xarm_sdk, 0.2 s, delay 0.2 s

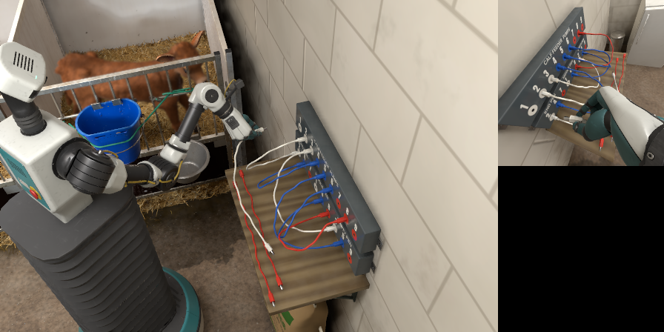R 554 -313 255, 69 -13 -71, -50 -80 -33, 3, tips 14 33 125, 16 57 126, 7 45 62, -10 43 55, -22 42 51. Base. Camera -338 -1050 1350, 50 45 -74, 62 -79 -5
arm.set_servo_cartesian([553.7, -312.9, 255.5, -155.0, -38.0, -48.2])
arm.set_gripper_position(26)
arm.move_thumb(14.4, 33.2, 124.5)
arm.move_index(15.6, 57.1, 126.5)
arm.move_middle(6.9, 45.3, 62.0)
arm.move_ring(-10.0, 43.3, 55.2)
arm.move_little(-21.8, 41.9, 50.5)
base.move(0.0, 0.0, 0.0)

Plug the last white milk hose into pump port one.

arm.set_servo_cartesian([634.5, -348.8, 228.3, -155.7, -35.2, -51.5])
arm.set_gripper_position(0)
arm.move_thumb(18.3, 62.3, 113.6)
arm.move_index(21.8, 28.0, 113.5)
arm.move_middle(6.9, 45.2, 63.0)
arm.move_ring(-10.2, 42.8, 55.6)
arm.move_little(-21.4, 41.9, 50.6)
base.move(0.1, -0.1, 0.0)
